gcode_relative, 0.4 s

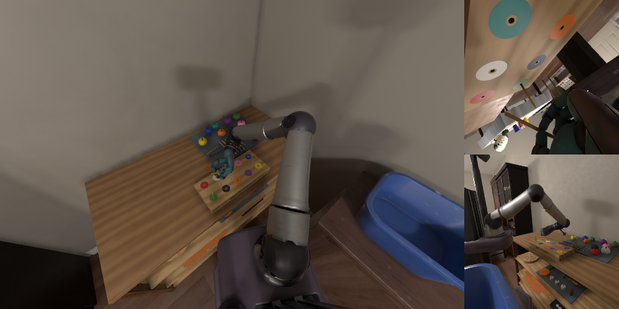R 414 175 148, -47 88 -6, -74 -44 -51, 0, tips 18 39 105, 19 54 107, 6 45 65, -10 42 58, -22 41 53. Base. Head -8 50. Camera 19 143 759, 63 -9 -77, -14 -99 0

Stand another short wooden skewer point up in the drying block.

G91 G1 X-14.6 Y-13.3 Z-11.3 A-17.4 B11.7 C-11.9 S0.0
